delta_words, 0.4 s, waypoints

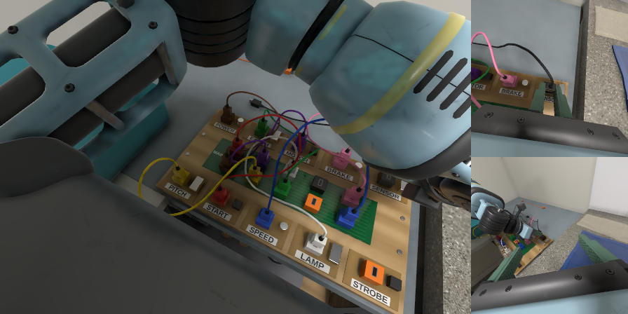R 447 163 15, -34 40 85, 93 -1 38, 110. L 292 328 202, 28 79 54, 88 2 -48, 17. Base. Head 28 55. Camera 1263, 0 82 57, 100 0 0

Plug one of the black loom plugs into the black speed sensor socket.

R right 0 L right 2 down 11 away 3 tipleft 1 close 17 B500500500
